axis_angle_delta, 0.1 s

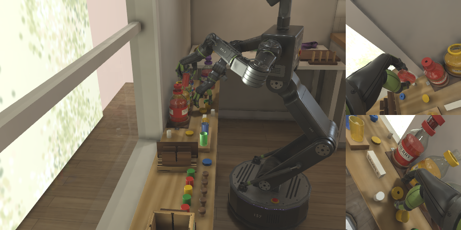R 381 205 63, -1 1 -100, 65 76 0, 62, tips 15 8 124, 24 85 125, 6 85 125, -10 40 66, -22 39 60. L 384 421 300, 14 5 -99, -93 -34 -15, 29, tips 14 -23 124, 24 -66 126, 6 -67 125, -10 -42 56, -22 -41 51. Base. Camera -291 1777 825, 44 -79 -44, -88 -47 -4

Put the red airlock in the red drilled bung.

right position: 0.0 0.0 0.0; gripper: 6.2; thumb: 0.0 0.0 0.0; index: 0.0 0.0 0.0; middle: 0.0 0.0 0.0; ring: 0.0 0.0 0.0; little: 0.0 0.0 0.0
left position: 3.9 -3.1 1.1; rotation: 0.37 -0.93 0.01 1.8; gripper: 1.4; thumb: 0.2 -1.6 -0.4; index: -0.2 0.9 -0.2; middle: 0.0 0.6 -0.2; ring: -0.1 -0.1 -0.1; little: 0.0 -0.1 0.0
base: 0.0 0.0 0.0
